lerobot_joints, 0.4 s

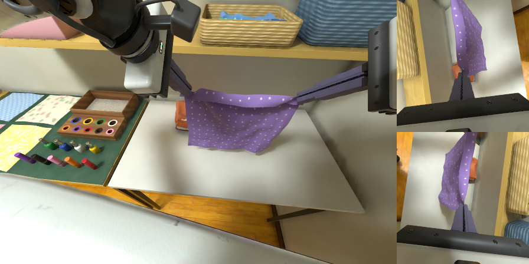R joints 90 59 -59 124 -93 85 -36, 466 -170 1160, 51 31 -80, 82 12 56, 2. L joints 108 47 -75 133 -96 90 0, 425 122 1158, 57 -17 -81, -82 -12 -56, 2. Torso joints 399. Base. Head 14 52. Camera 143 18 1361, 60 15 -79, 24 -97 0
{"right_j1.pos": 90.3, "right_j2.pos": 58.7, "right_j3.pos": -59.1, "right_j4.pos": 124.4, "right_j5.pos": -92.7, "right_j6.pos": 85.4, "right_j7.pos": -36.2, "right_grip.pos": 2, "left_j1.pos": 107.8, "left_j2.pos": 47.5, "left_j3.pos": -74.7, "left_j4.pos": 132.9, "left_j5.pos": -95.9, "left_j6.pos": 90.1, "left_j7.pos": 0.2, "left_grip.pos": 2, "t1.pos": 398.7, "forward.pos": 0.0, "left.pos": 0.0, "turn_left.pos": 0.0, "pan.pos": 14.0, "tilt.pos": 51.9}

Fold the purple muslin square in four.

{"right_j1.pos": 90.3, "right_j2.pos": 58.7, "right_j3.pos": -59.1, "right_j4.pos": 124.5, "right_j5.pos": -92.8, "right_j6.pos": 85.3, "right_j7.pos": -36.2, "right_grip.pos": 0, "left_j1.pos": 107.8, "left_j2.pos": 47.5, "left_j3.pos": -74.7, "left_j4.pos": 132.9, "left_j5.pos": -96.0, "left_j6.pos": 90.1, "left_j7.pos": 0.2, "left_grip.pos": 0, "t1.pos": 398.7, "forward.pos": 0.1, "left.pos": 0.0, "turn_left.pos": 0.0, "pan.pos": 14.0, "tilt.pos": 51.9}
